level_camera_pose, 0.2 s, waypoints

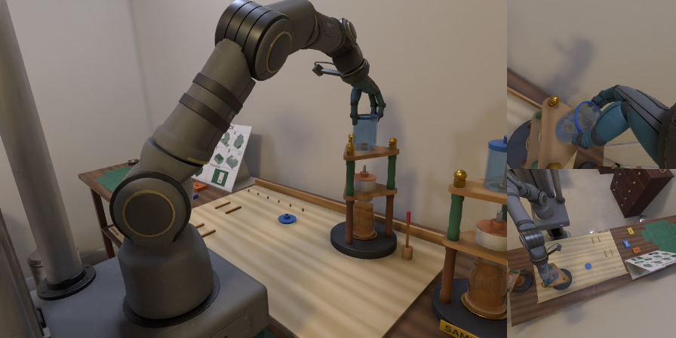R 270 134 785, -2 100 2, 89 1 46, 53, tips 12 6 104, 18 71 105, 4 71 106. Base. Camera 492, -2 30 95, 100 8 0
R567534446498600502589501546053t500500500i500500500m500500500 B500500500

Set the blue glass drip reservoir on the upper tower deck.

R567536446498600502589501546038t500515499i500491499m500494499
